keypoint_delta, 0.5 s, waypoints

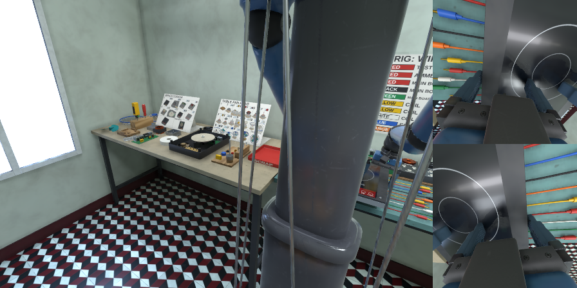R 704 542 866, -13 99 9, 79 15 -59, 94. L 545 542 986, 12 99 -10, 79 -16 -59, 94. Base. Camera 612, -1 38 92, 100 2 0

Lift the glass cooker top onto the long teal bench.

R493496506497497504497503505 L508497494503498499504502499 B500500500
